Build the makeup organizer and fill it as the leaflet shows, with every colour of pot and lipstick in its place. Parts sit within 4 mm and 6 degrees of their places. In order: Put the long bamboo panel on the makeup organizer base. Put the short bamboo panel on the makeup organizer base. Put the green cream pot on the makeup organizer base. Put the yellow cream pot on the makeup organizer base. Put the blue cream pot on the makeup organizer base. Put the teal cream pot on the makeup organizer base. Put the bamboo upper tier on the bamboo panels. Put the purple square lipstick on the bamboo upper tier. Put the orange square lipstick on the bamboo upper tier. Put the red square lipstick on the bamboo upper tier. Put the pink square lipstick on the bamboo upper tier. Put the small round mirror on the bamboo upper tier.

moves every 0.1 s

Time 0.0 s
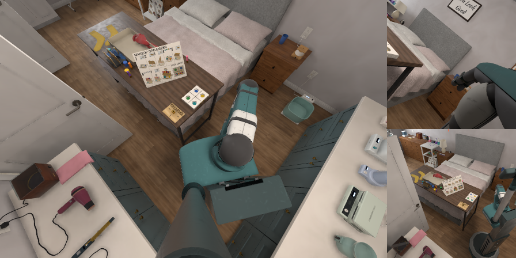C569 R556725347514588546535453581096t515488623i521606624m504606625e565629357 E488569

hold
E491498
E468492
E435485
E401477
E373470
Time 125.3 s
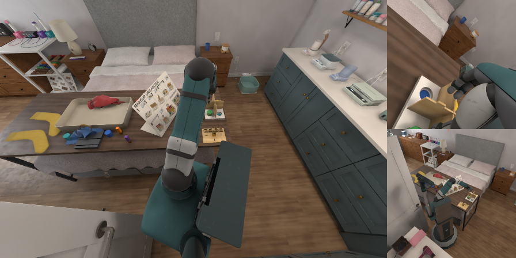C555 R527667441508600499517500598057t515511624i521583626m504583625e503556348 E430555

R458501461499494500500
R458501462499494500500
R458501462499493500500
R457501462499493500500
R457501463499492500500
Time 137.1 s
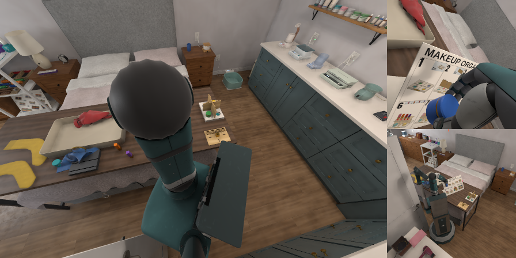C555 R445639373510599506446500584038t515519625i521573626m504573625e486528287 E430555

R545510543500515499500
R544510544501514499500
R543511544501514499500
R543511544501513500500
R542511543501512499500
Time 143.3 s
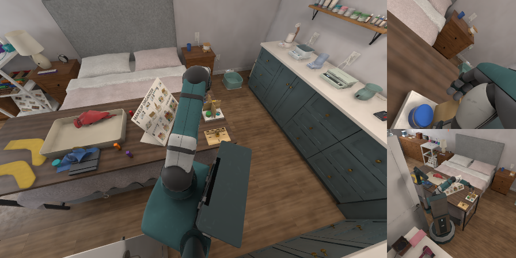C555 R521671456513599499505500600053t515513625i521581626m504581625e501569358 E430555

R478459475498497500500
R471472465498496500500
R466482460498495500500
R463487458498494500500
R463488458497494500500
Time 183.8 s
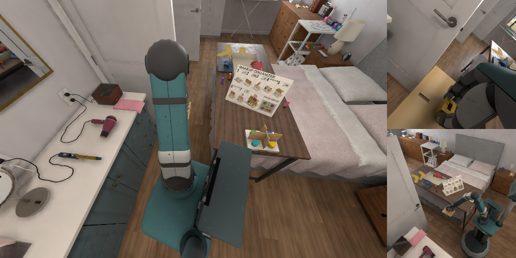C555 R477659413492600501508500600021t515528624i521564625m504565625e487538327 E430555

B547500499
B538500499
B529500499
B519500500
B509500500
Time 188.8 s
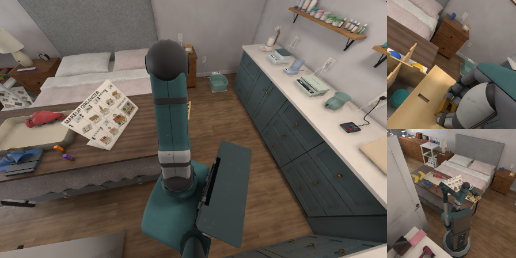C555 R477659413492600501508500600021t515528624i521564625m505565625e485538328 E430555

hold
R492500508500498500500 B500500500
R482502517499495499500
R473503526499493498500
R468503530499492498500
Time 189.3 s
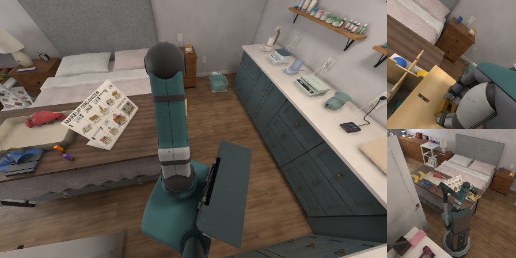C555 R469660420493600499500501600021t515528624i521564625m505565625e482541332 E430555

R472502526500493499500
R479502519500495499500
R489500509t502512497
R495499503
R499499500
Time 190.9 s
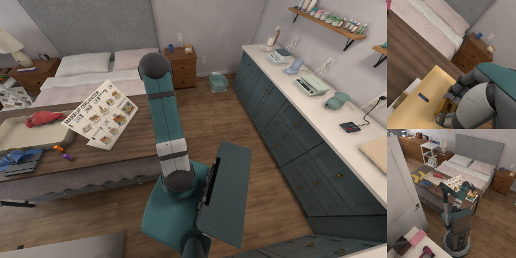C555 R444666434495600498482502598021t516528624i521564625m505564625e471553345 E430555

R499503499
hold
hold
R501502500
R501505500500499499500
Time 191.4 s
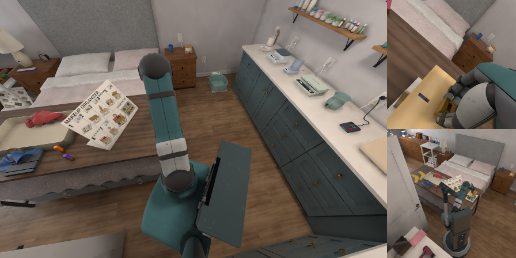C555 R444668434495600498482501598021t516528624i521564625m505564625e471554346 E430555

R500507500
R500506500
hold
hold
R500500500
hold
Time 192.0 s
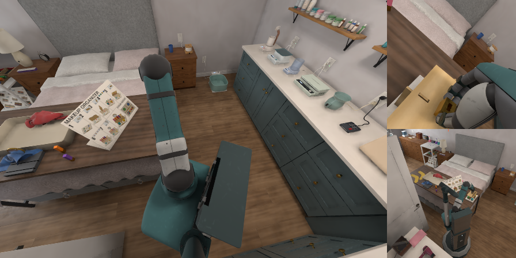C555 R444670434496600498481501598021t516528624i521564625m505564625e470555347 E430555

hold
R500502500
R500503499
hold
R500501500
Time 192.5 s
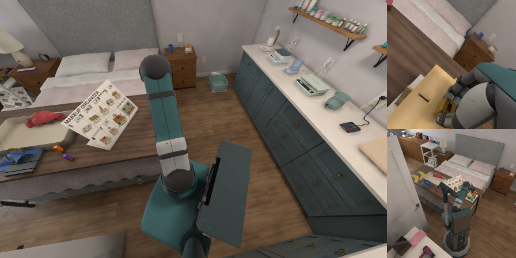C555 R444671434496600498481501598021t516528624i521564625m505564625e470555348 E430555

hold
hold
Rt501510498i500495499m500497499
Rt500503500i500498500m500499500
Rt500499500i500501500m500501500
Rt500497500i500503500m500503500
Rt500495500i500505500m500505500
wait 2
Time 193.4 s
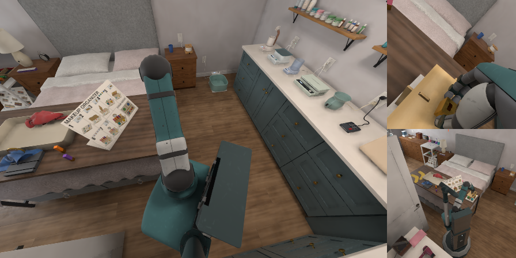C555 R444671434496600498481501598031t515523625i521569625m505569625e470555348 E430555

Rt500499500i500502500
Rm500501500
Rt500501500
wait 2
R500490500m499500500
R499479498t500502499i500499500
R498470492500499500500m500499500
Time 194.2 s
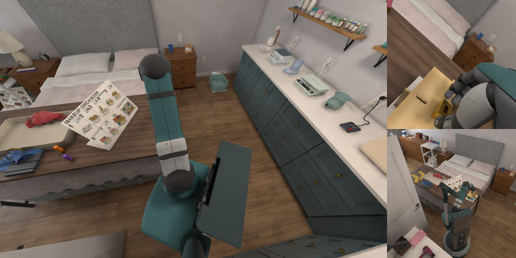C555 R444668433496600498481501598032t515523625i521570625m504570625e471553346 E430555

R495469484500497499500t500501500m500499500
R491481469501494498500
R487496455501491498500
R484504447501490497500
R483505446501489497500
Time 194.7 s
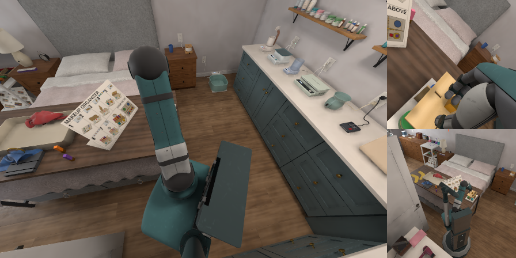C555 R440660419499600499472500596030t515524625i521570625m504570625e471543333 E430555

R483505446501489497500
R483506446501488497500
R481506446501487497500
R479506447502486497500
R476507448502484497500
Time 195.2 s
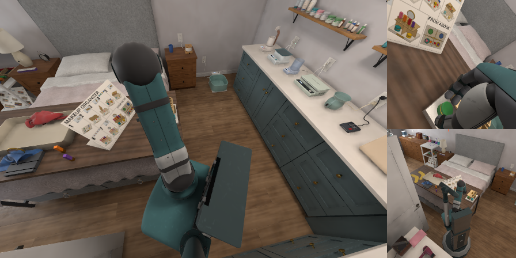C555 R431663389504600504449499586030t515524625i521570625m504570625e469537321 E430555

R473507449502483497500
R469507453502482498500
R466508457502482498500
R463508462503481498500
R461508467503481498500
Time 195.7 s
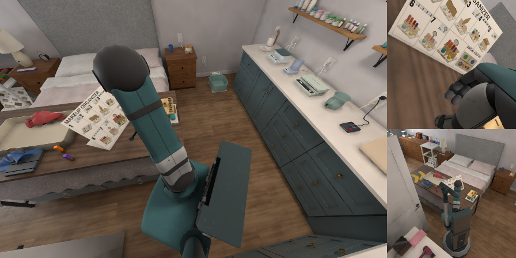C555 R417667367507599511425498566030t515524625i521570625m504570625e463536315 E430555

R456508471503481498500
R452508475503482498500
R447507478503482498500
R445506480503483499500
R443506482503484499500
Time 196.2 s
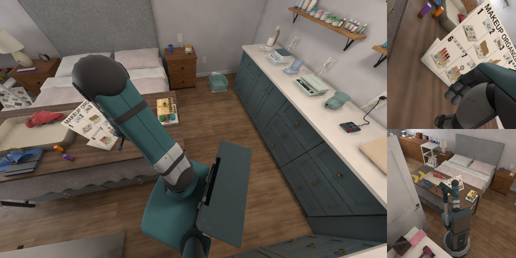C555 R394670355506598519408499538030t515524625i521570625m504570625e451540313 E430555

R443506483503486500500
R443506483503487500500
R443505484503487500500
R443505485503488500500
R443505485502489500500
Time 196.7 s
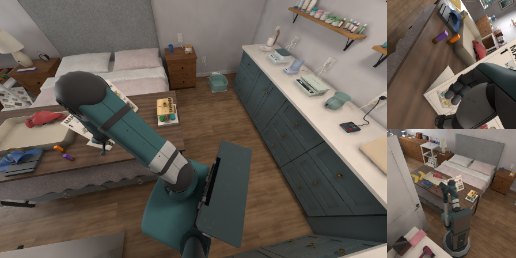C555 R365673348503597525401499515030t515524625i521570625m504570625e436548312 E430555

R444505485502490500500
R444504486503490500500
R444504487503490500500
R444504487503491500500
R444505487502492501500
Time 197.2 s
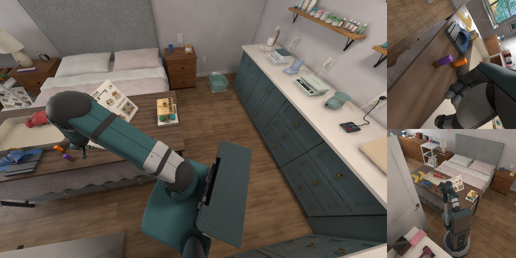C555 R337675342499595530400500497030t515524625i521570625m504570625e423560310 E430555

R444504488502492501500
R445504488503492501500
R445504488503493501500
R447504489502494501500
R451504490502494501500
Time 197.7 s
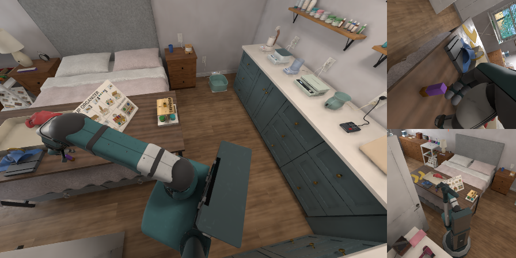C555 R309677336495594533401500485030t515524625i521570625m504570625e411578307 E430555

R462503492502495501500
R473502494
R486500497501499501500
hold
hold
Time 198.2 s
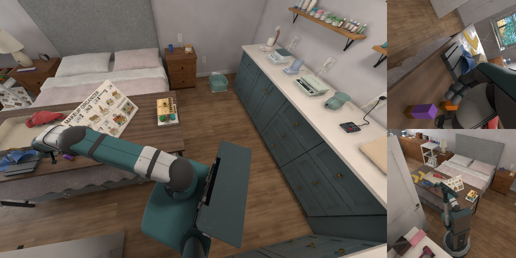C555 R297678334493593535402500480030t515524625i521570625m504570625e406590306 E430555

R500500500500500500500
hold
hold
R502507500
R503514501501499501500
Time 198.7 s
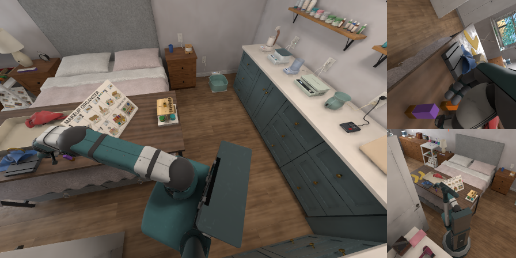C555 R298680334493593535402500480030t515524625i521570625m504570625e406590306 E430555

R503519501
R502520500
R501518500
R500514500
R500508500
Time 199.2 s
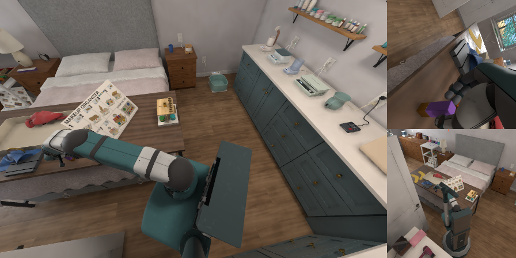C555 R298689334492593536402500479030t515524625i521570625m504570625e405595307 E430555

hold
R500500500
Rt500506500i500495500m500495500
hold
Rt500506500i500495500m500495500
Rt500505500i500495500m500495500
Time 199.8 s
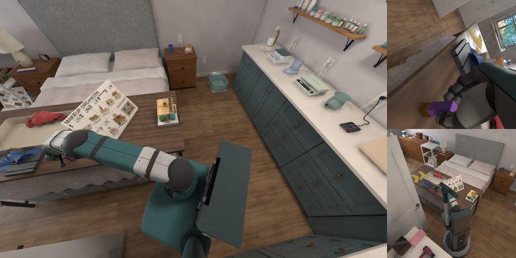C555 R298689334492593536402500479020t516530625i521565625m504565625e405596307 E430555

Rt500505500i500495500m500495500
Rt500505500i500495500m500495500
Rt500503499i500498500m500500499
Rt500507497i499496498m500499499
Rt500510497i499495498
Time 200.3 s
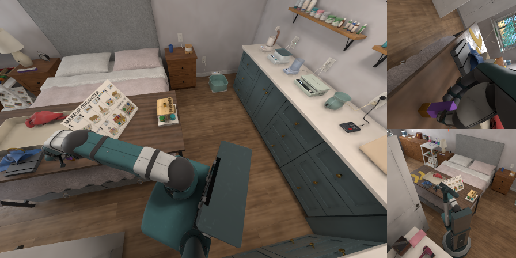C555 R298689334492593536402500479016t516531625i521562626m504563625e405596307 E430555

Rt500509497m500498499
Rt501509498m500496499
Ri500494498
hold
R500498500
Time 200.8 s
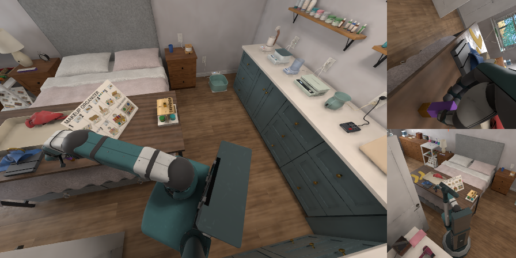C555 R298689334492593536402500479015t515532625i521562625m504562625e405596307 E430555

R500490500
R502481500
R509475501
R519472502500501500500
R534473503500502499500
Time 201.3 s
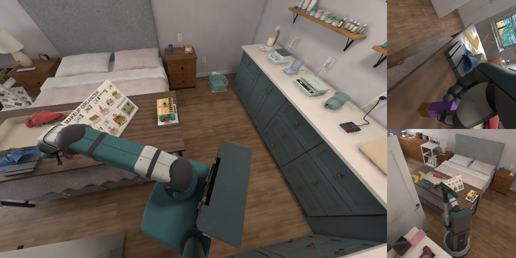C555 R302680334492593536402499479015t515532625i521562625m504562625e408585306 E430555

R546475504500502499500
R553476504500503499500
R554477505500503499500
R554479507500504499500
R554481510500505499500
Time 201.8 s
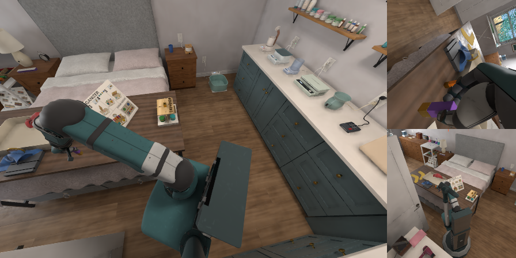C555 R328668336494593536401499484015t515532625i521562625m504562625e422559306 E430555

R554482512500505499500
R554484515500506499500
R554485517500507499500
R553487519500507499500
R553488521500508499500
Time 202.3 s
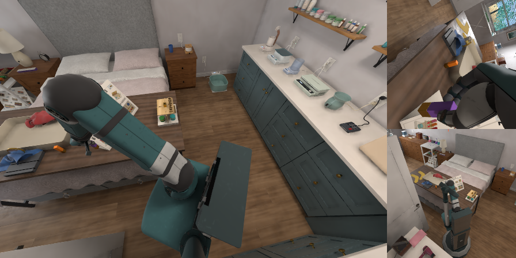C555 R355659343497593537400499494015t516532625i521562625m504562625e440544306 E430555

R554488522500509499500
R554489523500510499500
R553490524500510499500
R553491525500511499500
R553491526500512499500
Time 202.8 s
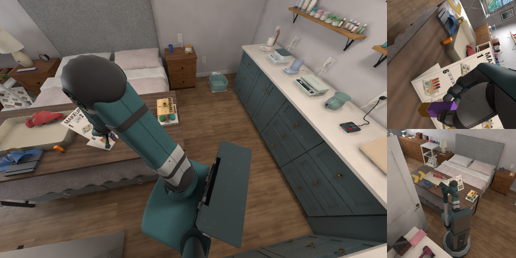C555 R382654354503593536401499511015t516532625i521562625m504562625e456535305 E430555

R554492527500512499500
R554493527500513499500
R554493528500514499500
R553493529500514499500
R554494529500514499500
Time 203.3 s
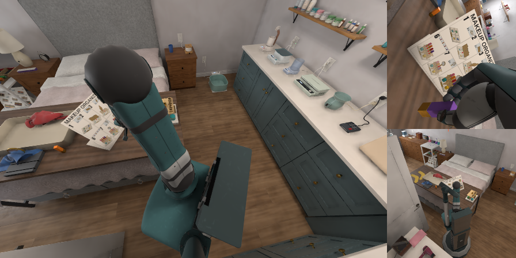C555 R409650366512593534406500533015t516532625i521562625m504562625e470531303 E430555

R554495529501515499500
R555495529501516500500
R555495530500516499500
R555496530500516499500
R555496530500516499500
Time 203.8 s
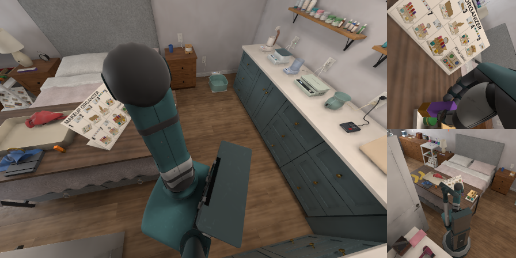C555 R435648379521593530418500557015t516532625i521562625m504562625e478529301 E430555

R555496530501516499500
R555496531501516499500
R556497531500516499500
R556498530500516499500
R556498530501515499500
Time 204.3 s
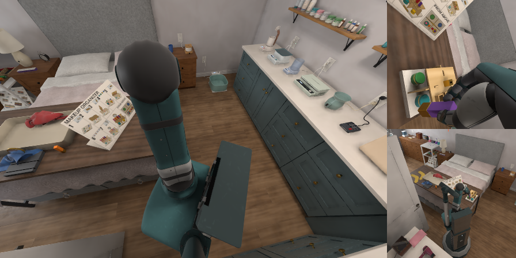C555 R461646393528593523437500578015t516532625i521562625m504562625e481530304 E430555

R556498530501515499500
R556498530500514499500
R556498530500514499500t499509498i500495499
R556498530501513499500
R555499529501512499500
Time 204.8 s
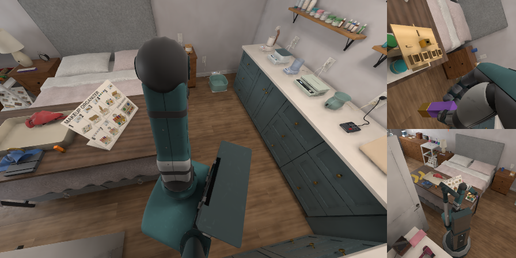C555 R488646407533593515457500590015t515532625i521562626m504562625e486532313 E430555

R555499529500512499500
R555499529500511500500
R555499529500511499500
R555499529501510499500
R555499529501509499500
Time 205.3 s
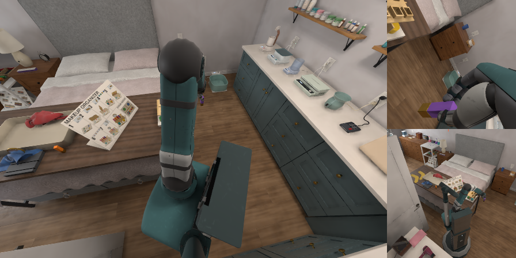C555 R512645420535593509474501596015t515532625i521562626m504562626e493537325 E430555

R555499528501509499500
R553499527501508499500
R549499525500507500500t501509497
R539499520500505500500
R528500514501504499500
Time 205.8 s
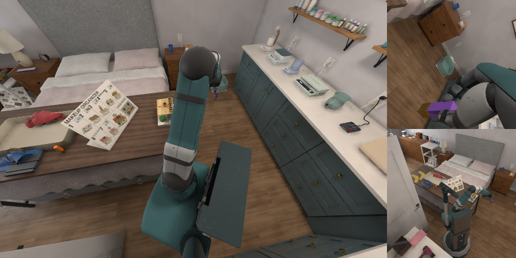C555 R538645434536593503488501599015t515532625i521562626m504562626e502545335 E430555

R515500507501502499500
hold
hold
hold
B496500505
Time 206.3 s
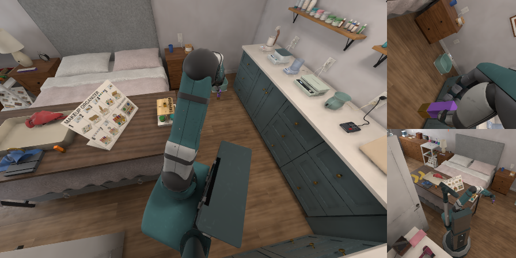C555 R542645436537593504490500599015t515532624i521562626m504562626e504546337 E430555

B484500518
R500499500 B468499537
B455498553
R501499499 B448497561
R499500500500500500500 B449497560
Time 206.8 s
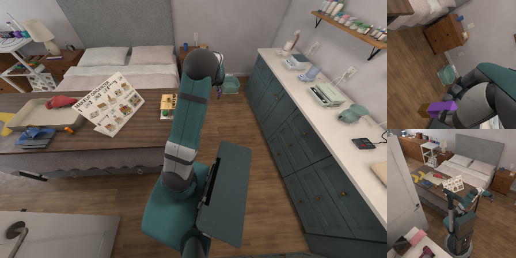C555 R542644436536593504490500599015t515532624i521562626m504562626e502546338 E430555

B456498552
B470499535
R499501501 B486500517
B504500512
R499500501 B521500522
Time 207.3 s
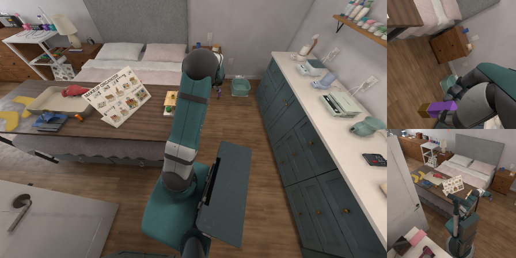C555 R542645437536593504490500599015t515532624i521562626m504562626e503546337 E430555

R498499500 B536501540
B547502555
R497500500 B556503566
R499500500 B562504572
B564504574
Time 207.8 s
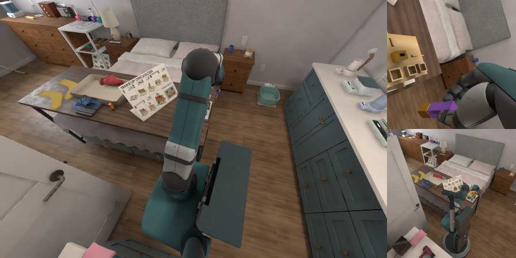C555 R542645436536593504490500599015t515532624i521562626m504562626e508546335 E430555

B561504570
B556503563
B546502553
B534501539
B520501523
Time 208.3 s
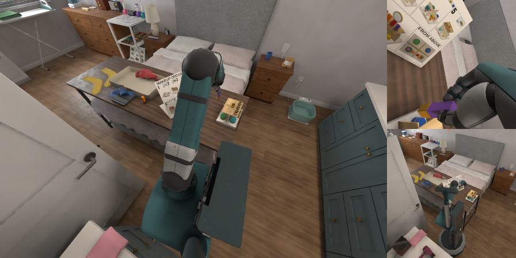C555 R542645436537593504490500599015t515532624i521562626m504562626e506546336 E430555

R503499499 B510500505
R503500499 B510500488
B520500472
R498500501 B532499458
B543498445
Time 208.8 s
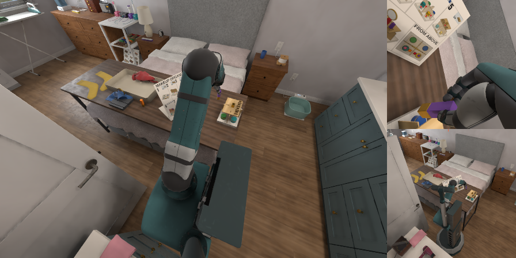C555 R542645436537593504490500599015t515532624i521562626m504562626e505546336 E430555

R501500500t502508498m501496498 B551497435
B557497429
R500500500 B560496425
B561496423
B559496425
